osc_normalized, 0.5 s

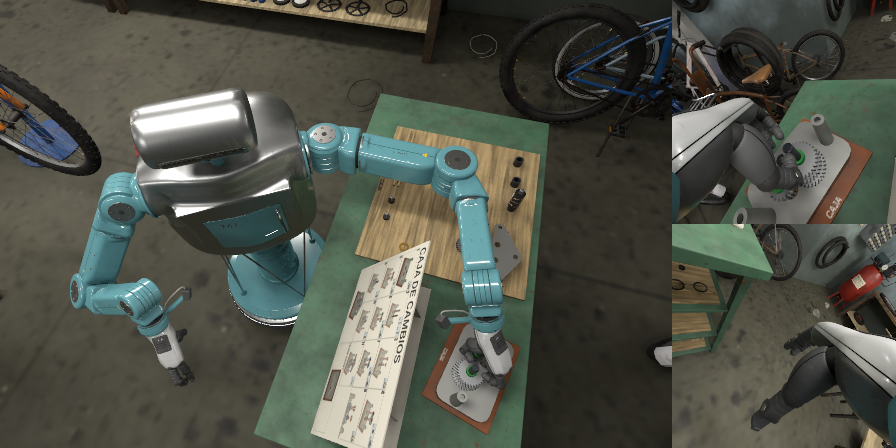R 425 -226 17, -10 0 -100, 100 0 -10, 96, tips 15 -12 123, 21 106 124, 4 106 125. L 659 421 109, 6 -20 -98, -93 -36 2, 15, tips 17 -26 107, 17 -68 108, 7 -43 74. Base. Camera 741 138 1026, -49 8 -87, 26 96 -6

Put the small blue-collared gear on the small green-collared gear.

[0.000, 0.000, 0.000, 0.000, 0.000, 0.000, -1.00, 0.000, 0.000, 0.000, 0.000, 0.000, 0.000, 0.000, 0.000, 0.000, -0.491, 0.110, 0.366, -0.009, -0.003, -0.269, 0.65, 0.000, 0.000, 0.000, 0.000, -0.015, 0.000, 0.000, 0.000, 0.000, 0.000, 0.000, 0.000]
